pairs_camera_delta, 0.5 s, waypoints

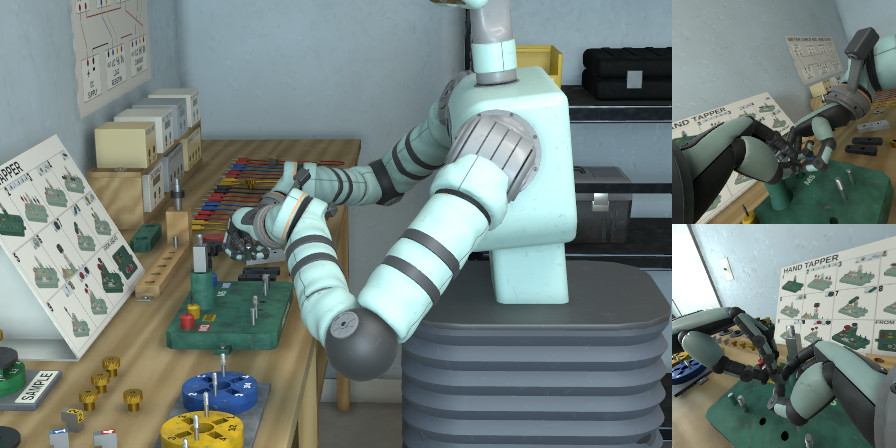R -143 61 1809, 10 76 -64, -99 4 -10, 1, tips 15 28 90, 16 46 91, 5 38 54. L -139 36 1792, -11 59 80, 78 55 -30, 2, tips 13 -31 104, 20 -45 105, 5 -46 105. Base. Camera 617, -1 -97 -26

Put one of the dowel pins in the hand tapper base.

R: position x=+0 y=+0 z=+0 grip=+4 thumb thumb_x=+0 thumb_y=-3 thumb_z=+0 index index_x=+0 index_y=+4 index_z=+1 middle middle_x=+0 middle_y=+0 middle_z=+0 | L: position x=+0 y=+0 z=+0 grip=-2 thumb thumb_x=+0 thumb_y=-6 thumb_z=-2 index index_x=-1 index_y=+2 index_z=-1 middle middle_x=+0 middle_y=+3 middle_z=-1
